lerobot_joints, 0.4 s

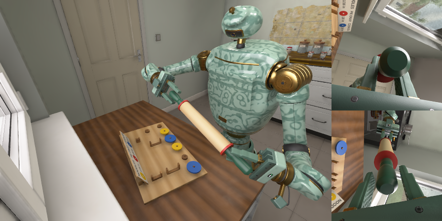R joints 81 38 -62 105 -73 56 -172, 487 13 255, -6 96 -29, -42 24 88, 43. L joints 6 17 32 113 136 -80 -122, 468 309 161, 65 -73 23, 1 31 95, 25. Torso joints 251. Base. Camera 807 528 520, -41 -78 -48, -87 49 -5
{"right_j1.pos": 81.0, "right_j2.pos": 37.9, "right_j3.pos": -61.6, "right_j4.pos": 105.1, "right_j5.pos": -72.8, "right_j6.pos": 55.7, "right_j7.pos": -172.3, "right_grip.pos": 39, "left_j1.pos": 5.9, "left_j2.pos": 16.5, "left_j3.pos": 31.8, "left_j4.pos": 113.3, "left_j5.pos": 136.2, "left_j6.pos": -80.2, "left_j7.pos": -122.1, "left_grip.pos": 23, "t1.pos": 250.5, "forward.pos": 0.0, "left.pos": 0.0, "turn_left.pos": 0.0}

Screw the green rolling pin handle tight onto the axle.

{"right_j1.pos": 80.9, "right_j2.pos": 37.9, "right_j3.pos": -61.6, "right_j4.pos": 105.2, "right_j5.pos": -72.8, "right_j6.pos": 55.6, "right_j7.pos": -172.3, "right_grip.pos": 1, "left_j1.pos": 5.9, "left_j2.pos": 16.1, "left_j3.pos": 31.8, "left_j4.pos": 113.2, "left_j5.pos": 136.5, "left_j6.pos": -80.0, "left_j7.pos": -122.2, "left_grip.pos": 1, "t1.pos": 250.6, "forward.pos": 0.0, "left.pos": 0.0, "turn_left.pos": 0.0}
